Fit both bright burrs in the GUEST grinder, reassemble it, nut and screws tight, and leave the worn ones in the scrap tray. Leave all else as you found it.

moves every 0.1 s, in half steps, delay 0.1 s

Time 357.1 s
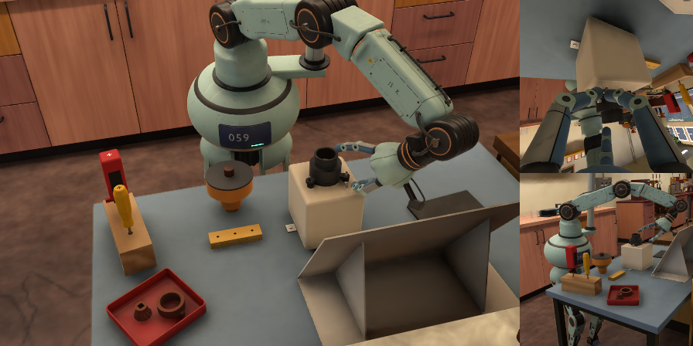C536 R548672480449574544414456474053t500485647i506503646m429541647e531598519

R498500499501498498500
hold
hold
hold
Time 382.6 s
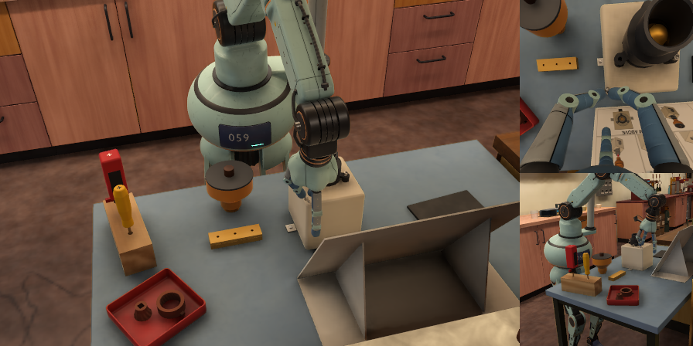C536 R522673471495594533594515470055t500490646i511506646m427541647e502570523

R498494506478486486500m500501500
R496494505476486482500
R496496505477486481500i501500500m500501500
R496496505477486481500m499500500
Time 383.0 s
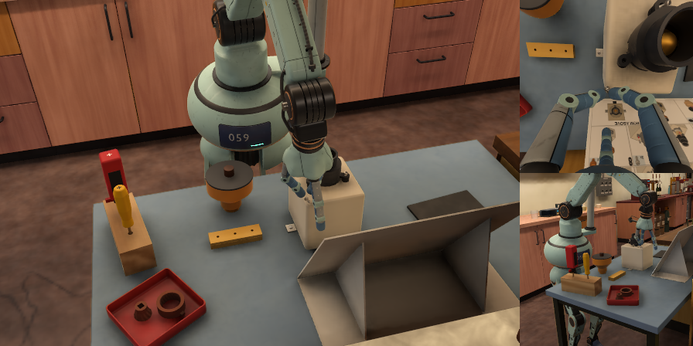C536 R521672472505599516598499478055t500490646i511506646m427542647e498561531

R496498505475488480500
R495498506476490478500i501501500
R495498506479490478500m499500500
R494498505478490476500
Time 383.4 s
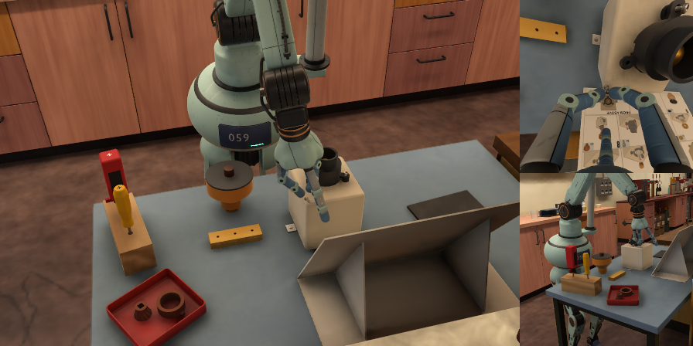C536 R521671472521598500597480489057t500490646i512507646m426542646e493554538

R494500505479492475500
R493502507479494475500m500501500
R494504505480494473500i501500500
R494506505481496472500m500501500
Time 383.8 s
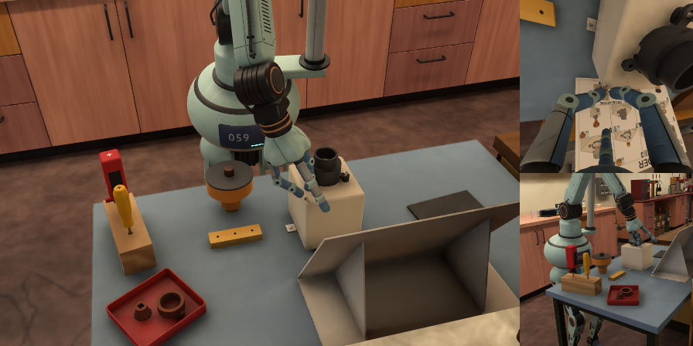C536 R520671473540591487592460498058t500490646i512507646m425544646e488551541

R494508505483496473500m499500500
R494508505484496471500i501501500
R496508505485496472500
R499508502489496477500
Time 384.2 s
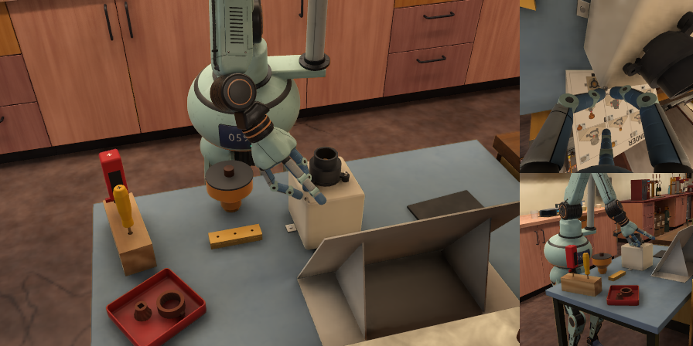C536 R519673474558578478581442506059t500490646i513508646m424543646e483553539

R500508500494496484500i501501501
R500506500497498490500
Rm500501500
Ri501500500
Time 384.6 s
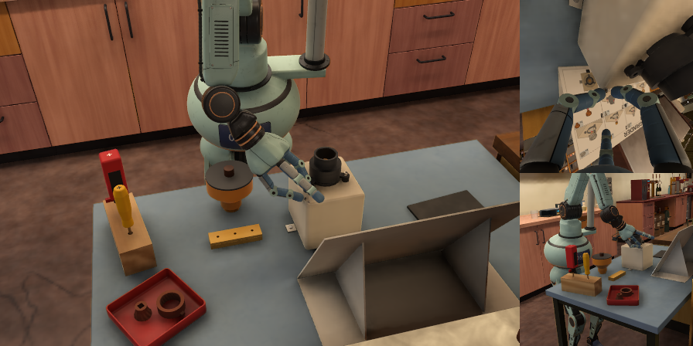C536 R519674474565573476576436509060t500490646i514508647m424544646e481555536

Ri501500500m499501500
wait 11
Rt500497500m498501498
hold
hold
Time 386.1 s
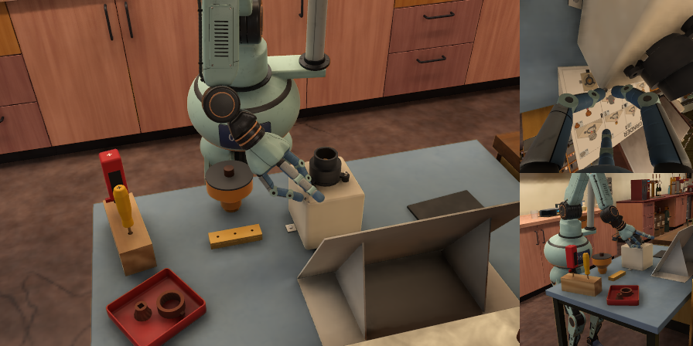C536 R519674474565573476576436509061t500488646i515508647m425543646e482555536

Rm498501498
Rm498501498
hold
Rm498501499
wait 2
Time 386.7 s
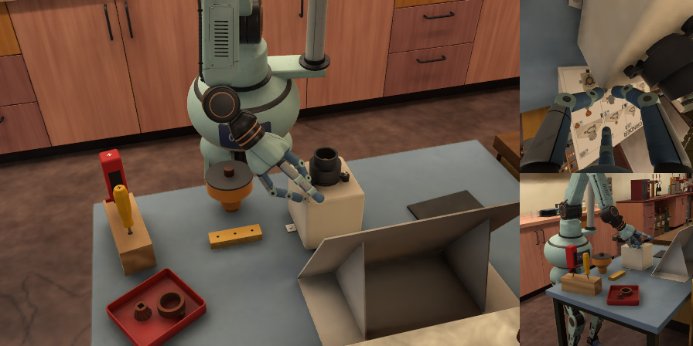C536 R519674474565573476576436509060t500487646i515508647m428542648e482555536

R501502498
R501506498m498501499
R500506497m498501499
R500506497
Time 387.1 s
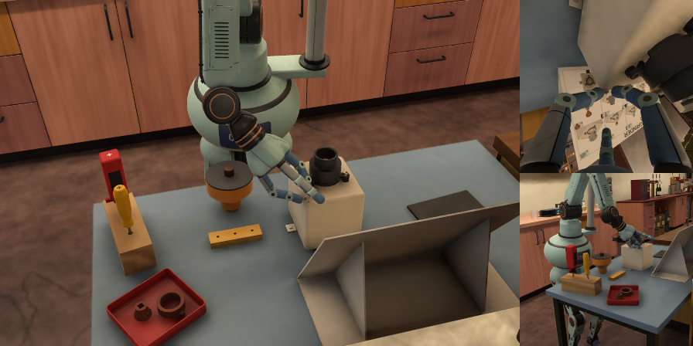C536 R519675473565573477576436509062t500487646i515508647m426543647e482555535

R502504497m498501498
R505502496
R505502496m498501498
R504502495m498501498
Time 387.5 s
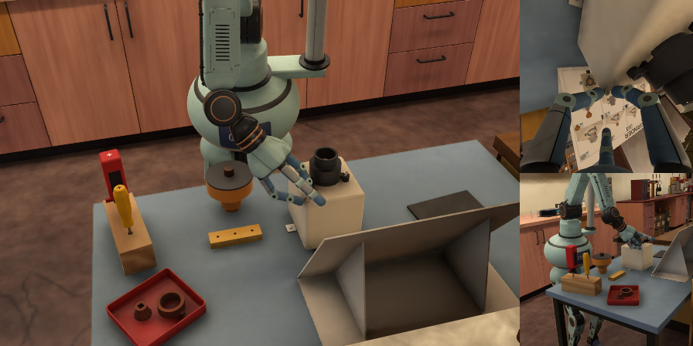C536 R520675473565573477576436509060t500487646i515508647m427542647e482556534

Rm498501499
R501500498
hold
hold
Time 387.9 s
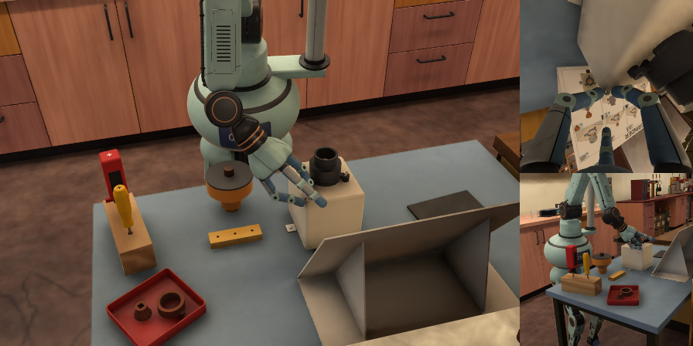C536 R520675472565573476576436509061t500487646i515508647m426543647e482556534

Rm498501499
hold
Rm498501498
hold
Rm498501498
Rm498501498
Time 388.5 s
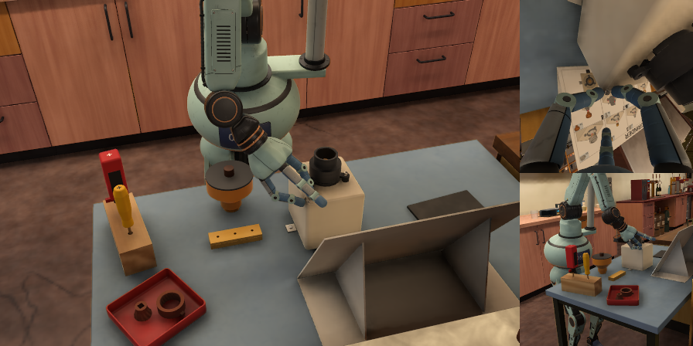C536 R520675472565573476576436509060t500487646i515508647m428542648e482556534

Rm498501499
R501502498
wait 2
Rm498501499
Rm498501499
Rm498501499
Rm498501498
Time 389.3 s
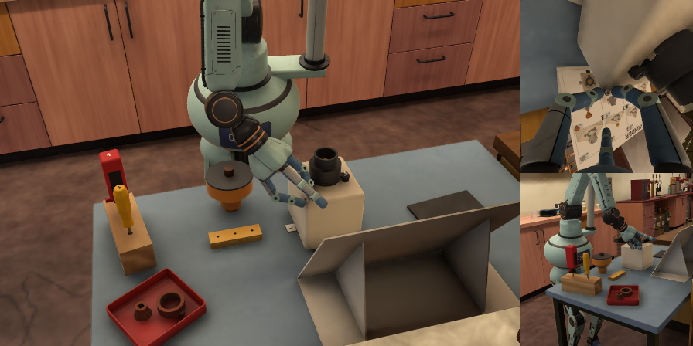C536 R521676472565573476576436509062t500487646i515508647m425543646e482556534

hold
Ri497499500m498501499
Rm498501499
Ri497498500
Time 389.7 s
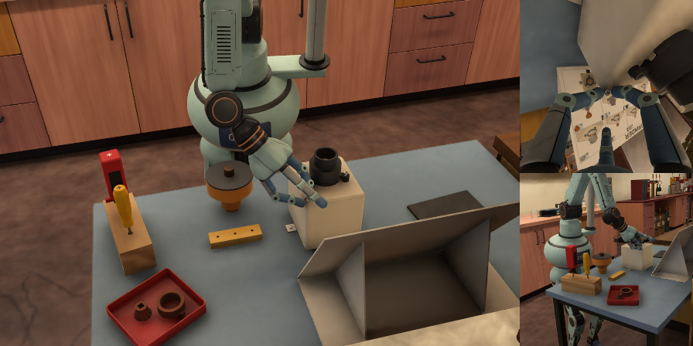C536 R521676472565573476576436509060t500487646i514508647m426543647e482556534

hold
Rm498501498
Ri499499499
Ri498499499
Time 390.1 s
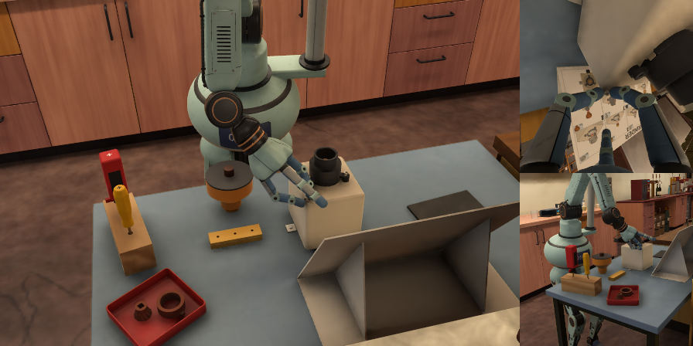C536 R521676472565573476576436509060t500487646i512507647m426543647e482556534

Rm498501499
Ri499499499m498501499
hold
Rt500499500m498501499
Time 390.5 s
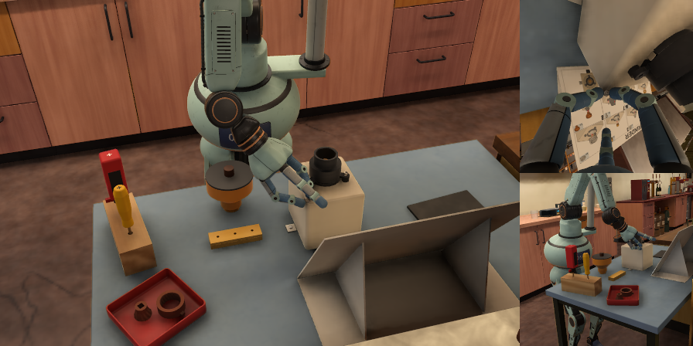C536 R521676472565573476576436509059t500486647i511507646m425543646e482556534

Rt500499501i500499500m498501499
Ri501499500
Ri502499501m498501499
R500494500503500502500t500501500i502500501m498501499
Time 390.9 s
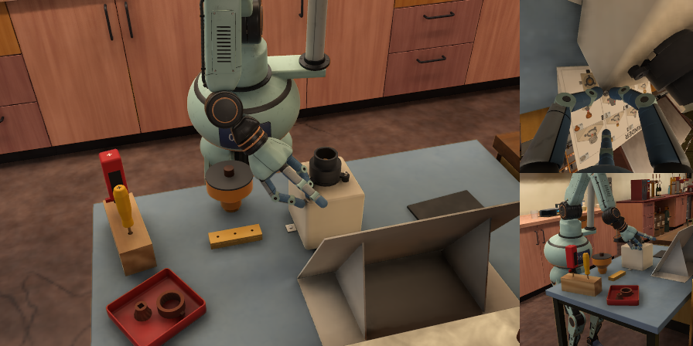C536 R521676472565573476576436509061t500485648i512506646m424544645e482556534

R500490500505500504500t500501499
Ri500501500m498501499
Ri499501500m498501499
hold
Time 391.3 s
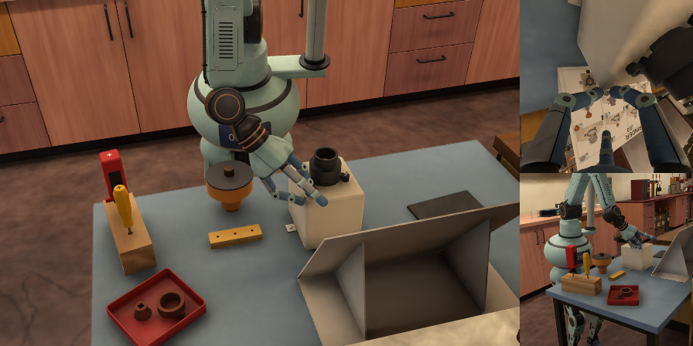C536 R521674472563574478577437508063t500486647i513507647m422545644e482555535

Rm498501499
Rm498501499
Rm498501499
Ri498498500m498501499
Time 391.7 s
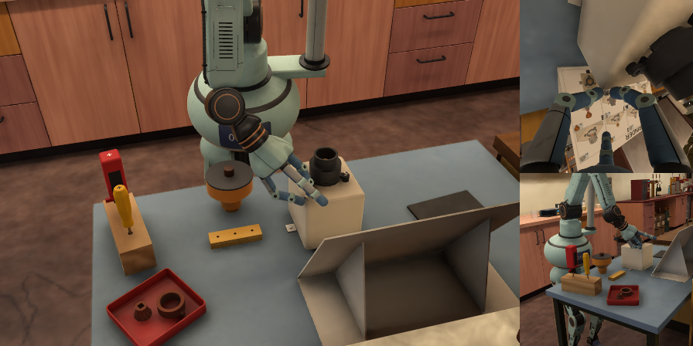C536 R521674472563574478577437508064t500486647i512507647m420546643e482555535

hold
Rm498501498
Ri498499499
Rt500501500i497499498m500500499
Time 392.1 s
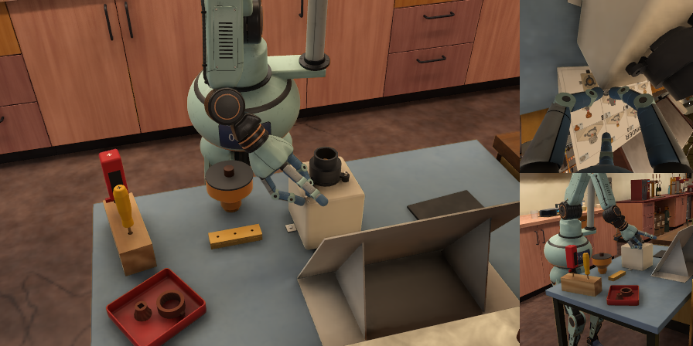C536 R521674472563574478577437508064t500486647i511506647m419547642e482555535

Rm503498502
Rt500502500i498498498m505497503
Rm505497503
Ri500497500
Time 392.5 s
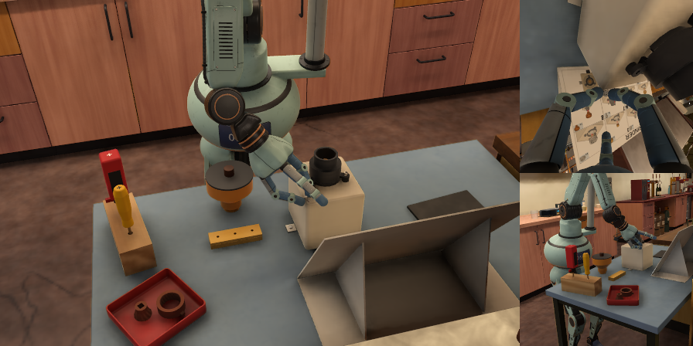C536 R521674472563574478577437508060t500486647i509506646m423545644e482555535

Rt500502499i501497501m503498502
hold
hold
R500494500506504502500
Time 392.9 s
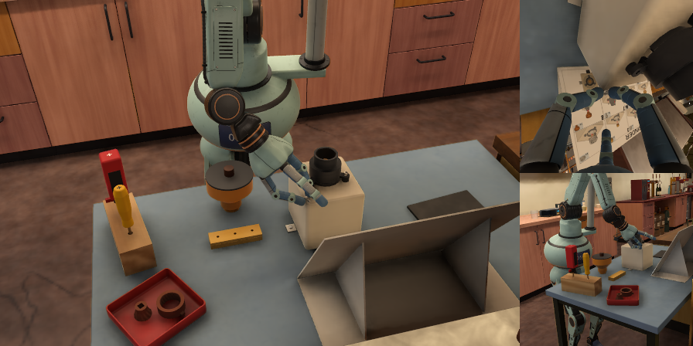C536 R521674472563574478577437508059t500487647i512505648m425543646e482555535

R500490500514508505500
R500488500521508508500
R502490501527510510500
R500492503532510511500
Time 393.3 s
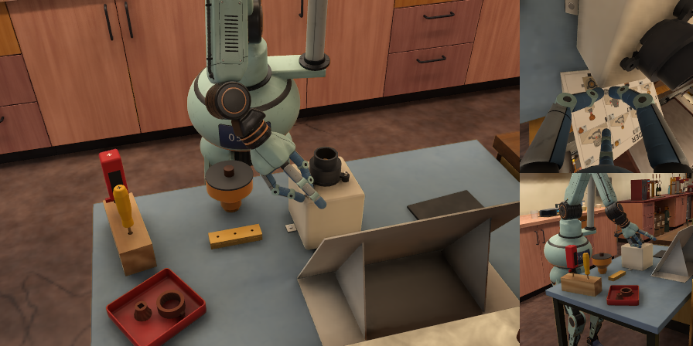C536 R520672473558580486580441494059t500487647i512505648m426543646e484554537

R499494504533512512500
R499496504531516512500
R501496506528518513500
R501496506528520513500
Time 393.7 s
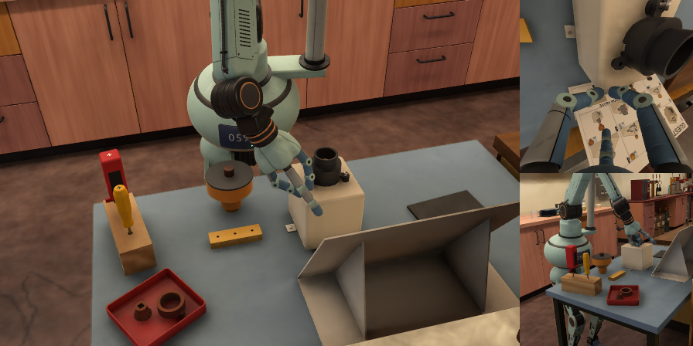C536 R520671474549587499584453472059t500487647i512505648m426543646e486555536

R504496505526522511500
R505496506526524511500
R503498507525524510500
R501498508525526510500
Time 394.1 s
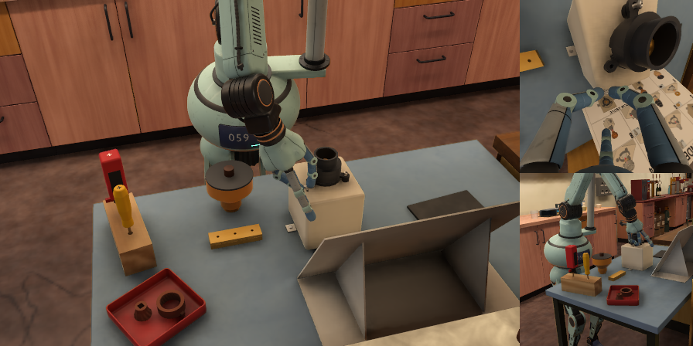C536 R521671476542590509580468450059t500487647i512505648m426543646e488556535

R501498508523528509500
R501498508523528509500
R501498508523526509500
R501500508523526509500
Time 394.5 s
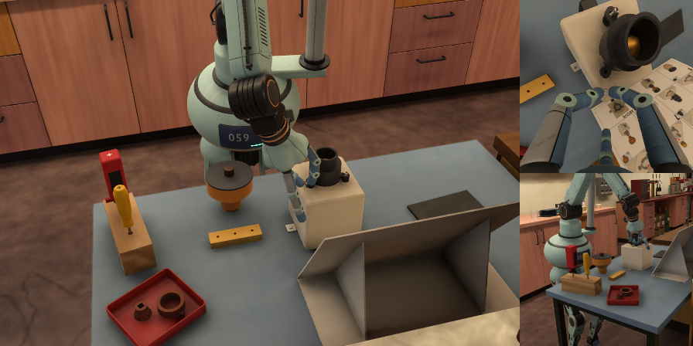C536 R521670478538591517570484430059t500487647i512505648m426543646e489557534

R501500508522526511500
R501500508522526511500
R501500508520526510500
R501500508520528510500
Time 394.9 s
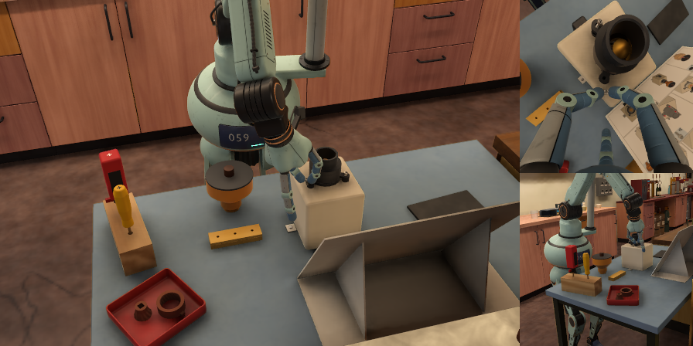C536 R521670480534591525555502416059t500487647i512505648m426543646e490558532

R500502510520530510500
R500502510519530508500
R501500508519528508500
R501500506515522506500
